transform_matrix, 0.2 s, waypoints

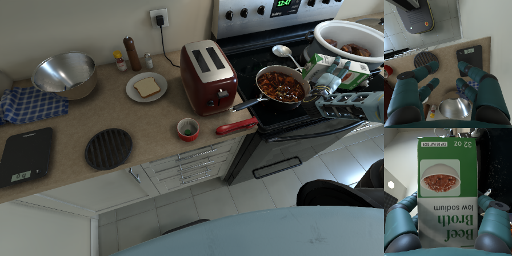R 492 -713 165, 57 -82 -3, 4 6 -100, 79, tips 19 -48 131, 19 47 131, -19 47 131, -19 -48 132. L 430 371 327, -1 0 -100, 24 97 0, 34, tips 19 25 131, 19 -25 131, -19 -25 131, -19 25 131. Camera 120 -22 643, 51 -16 -85, -30 -96 0
right matrix: -0.821 0.038 0.570 0.492 -0.567 0.064 -0.821 -0.713 -0.067 -0.997 -0.031 0.165; gripper: 0.079; thumb: 0.019 -0.048 0.131; index: 0.019 0.047 0.131; middle: -0.019 0.047 0.131; ring: -0.019 -0.048 0.132
left matrix: -0.971 0.239 -0.005 0.430 0.239 0.971 0.003 0.371 0.006 0.002 -1.000 0.327; gripper: 0.034; thumb: 0.019 0.025 0.131; index: 0.019 -0.025 0.131; middle: -0.019 -0.025 0.131; ring: -0.019 0.025 0.131

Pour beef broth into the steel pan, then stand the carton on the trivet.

right matrix: -0.803 0.140 0.579 0.494 -0.535 0.256 -0.805 -0.710 -0.261 -0.956 -0.130 0.162; gripper: 0.064; thumb: 0.019 -0.010 0.125; index: 0.019 -0.013 0.109; middle: -0.019 -0.013 0.108; ring: -0.019 0.011 0.113
left matrix: -0.971 0.239 -0.005 0.430 0.239 0.971 0.004 0.371 0.006 0.002 -1.000 0.327
